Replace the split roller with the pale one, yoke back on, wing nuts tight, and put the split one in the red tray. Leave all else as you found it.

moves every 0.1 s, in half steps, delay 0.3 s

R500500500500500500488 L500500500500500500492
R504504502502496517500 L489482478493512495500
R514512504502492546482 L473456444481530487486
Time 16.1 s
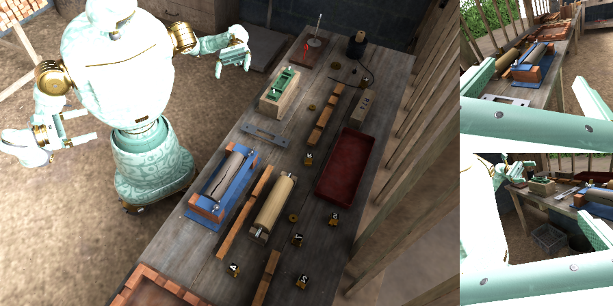C553 R392703431587513548548499412110e323757439 L505709501488508401410542514110e463745591

R521514500502496567500 L458440420474544482500
R521512497500504577488e487386390 L444434416474550482492
R522506492493516577500e508374393 L431434422480550483500
R521500485486528573488e526368404 L425440428487548482491
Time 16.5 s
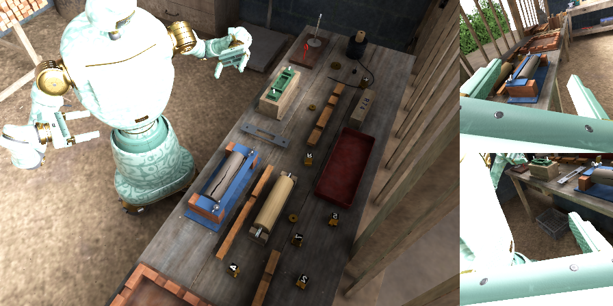C553 R395705432577537551549516414087e318745425 L499702490469498405418551526094e479747585

R521496482477534565500e544372420 L426454435497542484500
R524496476466536556489e557376435 L434468441504536486492
R526498469457528548500e563378451 L447482448512526490500
R527502458451516542488 L461494449521516490492
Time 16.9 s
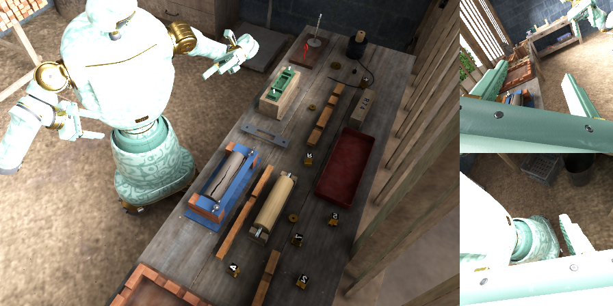C553 R400706429552579533519527406063e324717404 L483689473436496423439564547077e509738569

R528506447450500540500 L478504450527508495500
R529510436454482542500 L495510451530500501492
R527516427467464541500 L506516455532494507500
R526524420480450541500 L508520454536492511492
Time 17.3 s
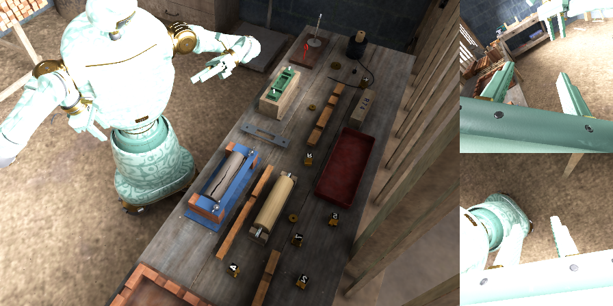C553 R406706420523597497503496400040e337691396 L474687462425510435452559565061e526717560

R520534419496438532500 L499522453540496513500
R516542420511432522500 L488526452544502515495
R513546429521434509500 L469534448550506510500
R510546438523442496500 L451542449555508500500
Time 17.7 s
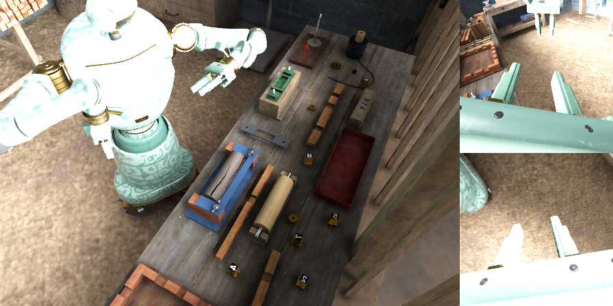C553 R411712403498599485540488409040e344677397 L475692452425523437447536577045e531709550

R506534458518458493500 L440548454561510488500
R501514483 L432554461564510477500
Re499512498 L437560470564504461500
L451564476562498447500
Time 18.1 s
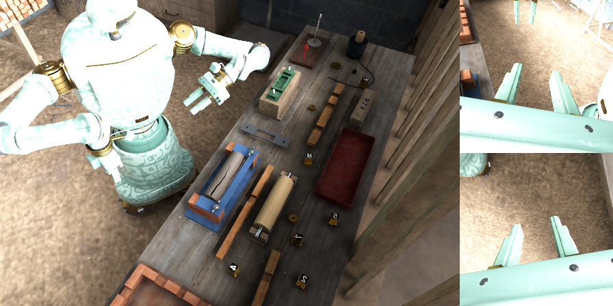C553 R413721389499600500573500432040e343681396 L465701441422545457452501588040e533710524

L472558482555490435500
L493550485545480427500
L512536487534474426500
L526524488524472427500
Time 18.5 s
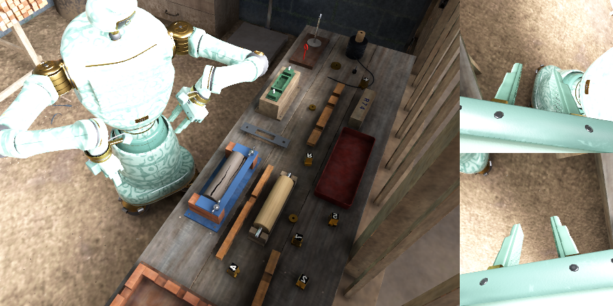C553 R413721389500600500574500433040e343682396 L455715435449585487446480582040e525694495

L522510492514480446500
L509500498503492476500
hold
hold
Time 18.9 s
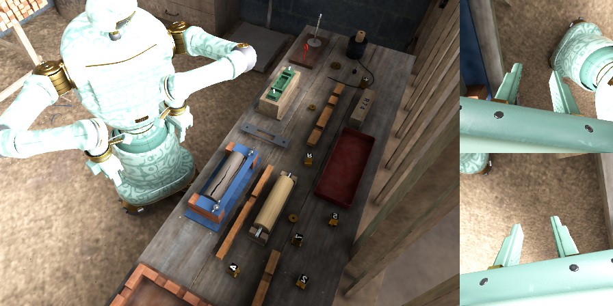C553 R413721389500600500574500433040e343682396 L458721432498600500426498567040e513675481

L498500501
hold
hold
R500498503 L498500504
hold
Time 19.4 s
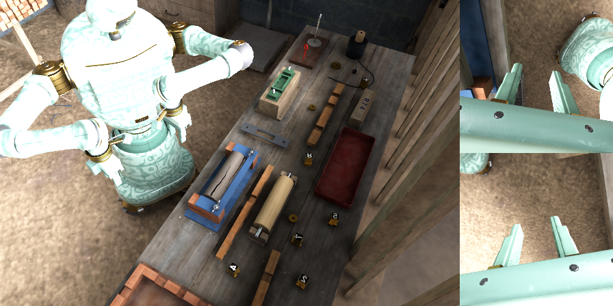C553 R413721389500600500574500433040e343682396 L459721432500600500425500566040e512674481

R498498501
hold
hold
hold
B501500501
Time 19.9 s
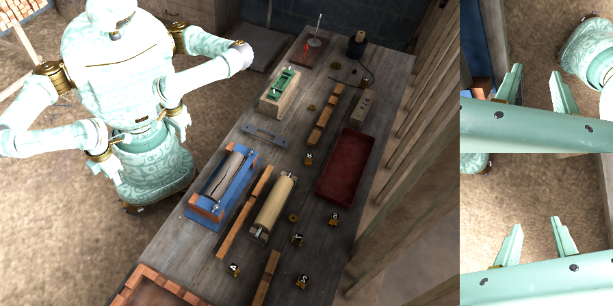C553 R413721389500600500574500433040e343682396 L459721432500600500425500567040e512674481

B503501503
B505502505
L500500500 B507502507
B509502509
B511503510
B513504511
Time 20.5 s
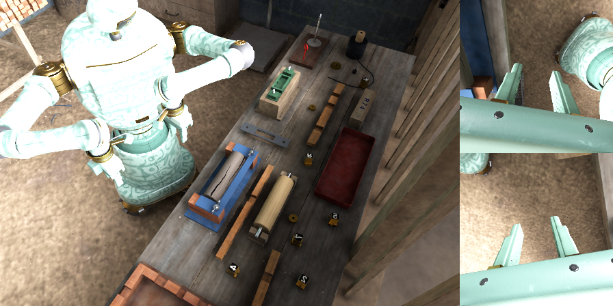C553 R416721388500600500575500434040e347682394 L461721432500600500425500566040e514674481

B514504513
B516505515
B517505516
B518505517
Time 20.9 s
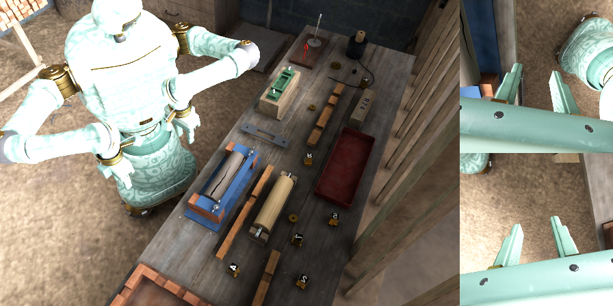C553 R424721385500600500577500437040e355682388 L468721430500600500423500563040e520674481

B519506519
B520506519
B520506519
B520506520
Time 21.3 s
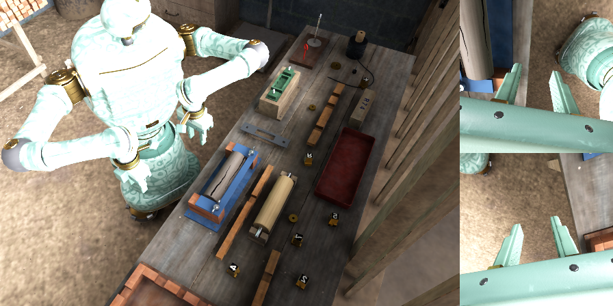C553 R437721382500600500580500441040e369682381 L479721429500600500419500559040e529674483

B520506520
B521506519
B521506519
B520506519
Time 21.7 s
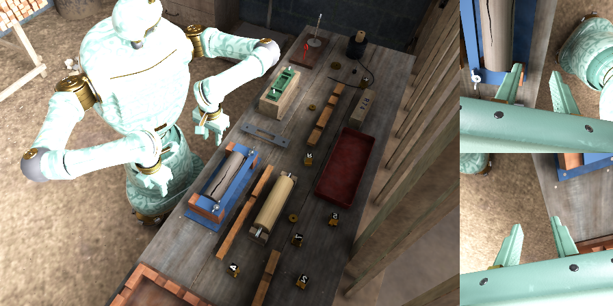C553 R453721378500600500584500446040e385682374 L491721428500600500416500554040e538674485

B519506519
B519506518
B518505517
B516504515
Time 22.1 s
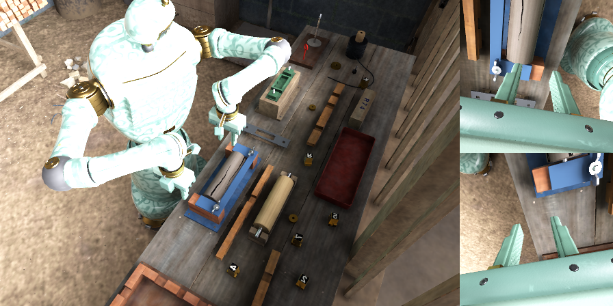C553 R469721376500600500587500451040e401682367 L504721428500600500413500549040e547674487

B515504514
B513504512
B511504511
B510503510
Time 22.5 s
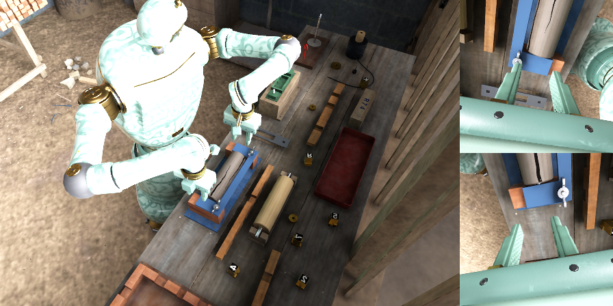C553 R482721375500600500589500455040e414682362 L515721428500600500410500545040e554674490

B509502508
B506502506
B504502504
hold
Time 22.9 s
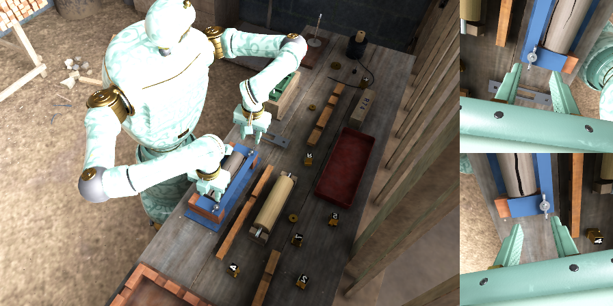C553 R491721374500600500591500458040e423682360 L522721429500600500409500542040e559674491

hold
hold
R497530500500484500494 L493534498500484500494
R497560497500470500500 L489568499500470500500
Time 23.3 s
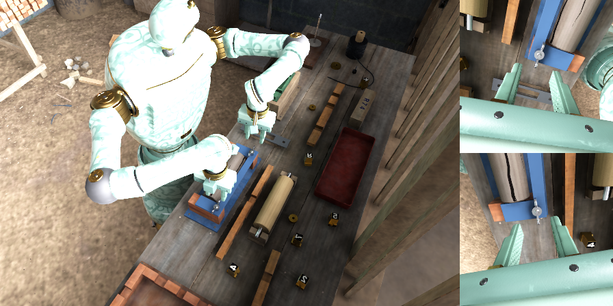C553 R494721374500600500591500459040e425682360 L524721429500600500409500541040e560674492

R499566496500466500500 L493572498500466500500
R499552498500466500500 L497554500500464500500
R497534503500464500500 L498536501500464500500
R498518501500460500500 L498520501500460500500
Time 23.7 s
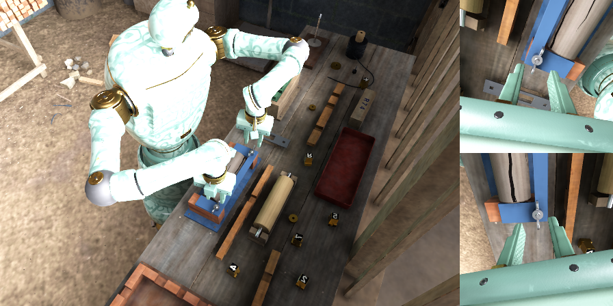C553 R493730374500600500596500473034e424687359 L522731429500600500404500527034e561682490

R498508501502434499500 L498508501500436500500
R498502501502408499500 L498502501500408500500
R500498500500396500500 L500498500500396497500
R500498500500402500500 L500498503502402499500e499528496
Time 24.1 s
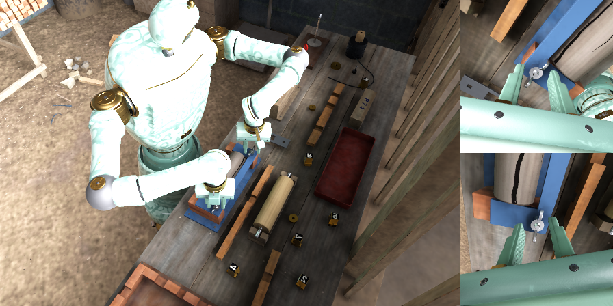C553 R493737374500600500600500505034e423688359 L522738429500600500400500495034e561687490

R497498503500438500500 L498498501500438500500
R497498503500478500500 L498500501500478500500
hold
L498500501500500500500
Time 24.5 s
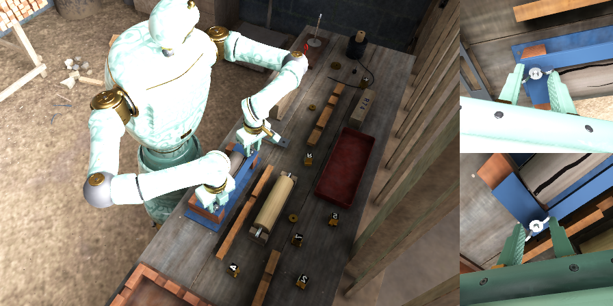C553 R494737373500600500572500569034e423685359 L522738429500600500428500430034e561692489

R503498500500502500518 L503498500500502500518
R521496497500508500500 L521496497500508500500
R542494493498516501500 L543494495498514501500
R548496498498518501500 L548496501498518501500
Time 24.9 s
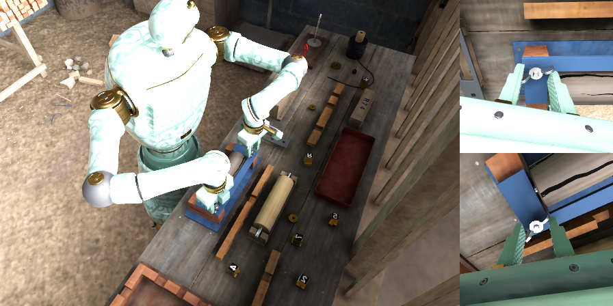C553 R493737374500600500569500572034e423685359 L522738429500600500431500428039e561692489

R543498508499518498500 L545496509499518498500
R530498519500518497500 L528496521499518498500
R516498531500518497500e521512506 L516498531500518500500
R501498541500518500500e510512502 L503500540500518500500
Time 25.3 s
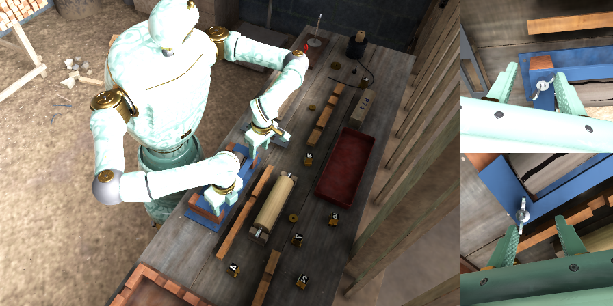C553 R502736373499600500577501564052e432684361 L531738428500600500423500436053e563690494

R487498543500518500500e499510498 L487498543500518500500
R472498535500518500500 L471498533502518499500
R464496523500518500500 L463498521502520499500
R462498501500518500500 L462498501500520500500
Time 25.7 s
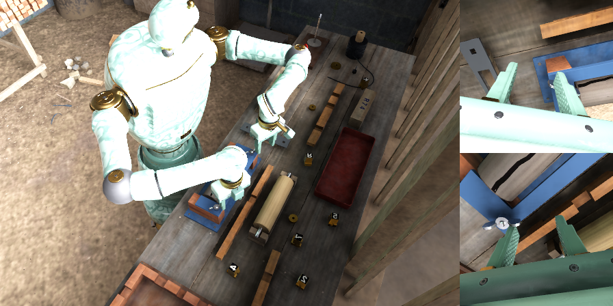C553 R504736379500600500585500552052e434686362 L534737435500600499415499447053e566690501

R466500485502520499500 L466498485501518502500
R474500470501520502500 L474498470501518502500
R485498455501518502500 L485498455500520500500
R502498451500518500500 L504498449500520500500
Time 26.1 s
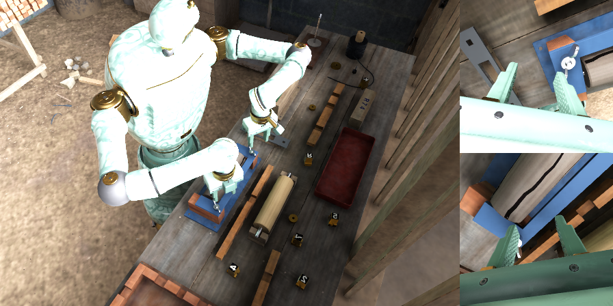C553 R498736382500600499592500540052e428687360 L527737437500600499409500460052e565689498

R516500452500518500500 L518498450500518500500
R530500461500518500500 L529498460498518501500
R536500474498518501500 L536498477497516500500
R537498497497518500500 L537498497497516500500
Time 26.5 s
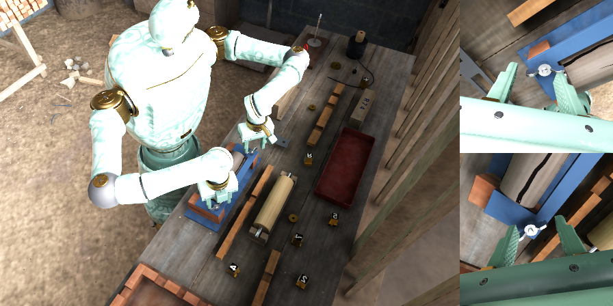C553 R496736373500600500596500526052e426687359 L525737428500600501404500474053e561687490

R533498514499518498500 L535498513499518498500
R523498530499518498500 L525498529500518500500
R514498541499518498500 L512500542500518500500
R498496544500518500500 L497498545500518500500
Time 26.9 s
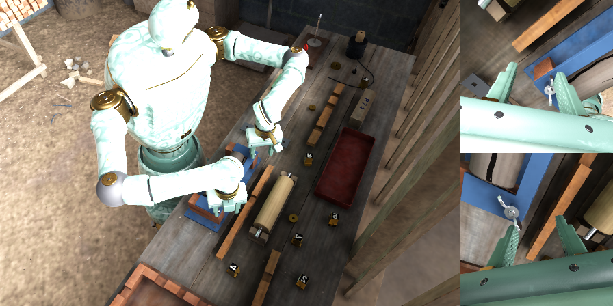C553 R503736369500600500599500512053e433687361 L532737424500600500401500487053e562685492

R483496541502518499500 L484498540500518500500
R471498528502518499500 L471498525500518500500
R464498510500518500500 L462498508500518500500
R461498491501520502500 L461498489502520499500
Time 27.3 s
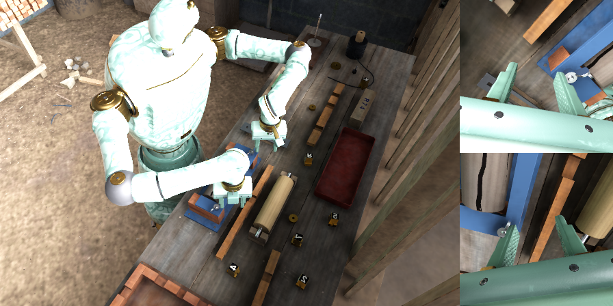C553 R505736377500600500600500498052e434688362 L534737432500600500400500501052e565685499

R465498475501518502500 L462498474502520499500
R472500458500518500500e469508492 L470498459501518502500
R483500449500520500500e476508494 L484498451500518503500
R501500449500518500500 L501498449498518501500
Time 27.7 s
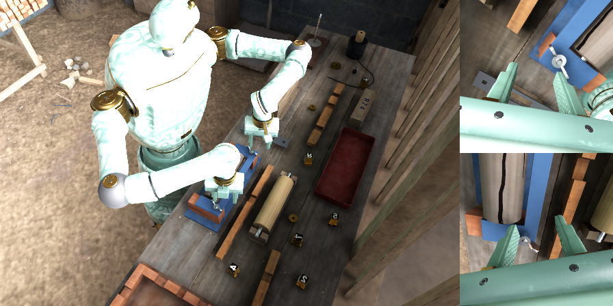C553 R498736377500600500599500484052e428689360 L528737433501600500401501515052e563684494

R515498456500518500500 L515498456499518498500
R528498474498518501500 L526498472499518498500
R533498490497518500500 L533498490498518501500
R536498508499518498500 L538498507498518501500
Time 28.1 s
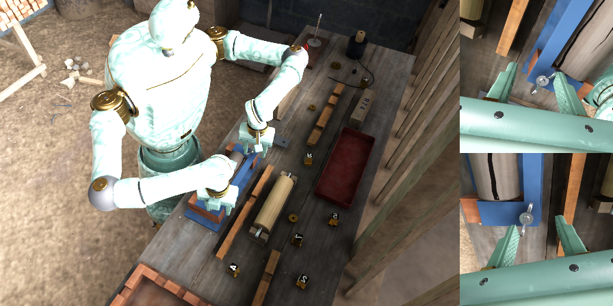C553 R496736367500600501595500470052e425690359 L525737422500600501404500529053e559683486

R534498524499518498500 L534500524499518498500
R523498536499518498500 L523500536499518498500
R511498543500518500500 L510500542500518500500
R494498542500518500500 L493498541500518500500
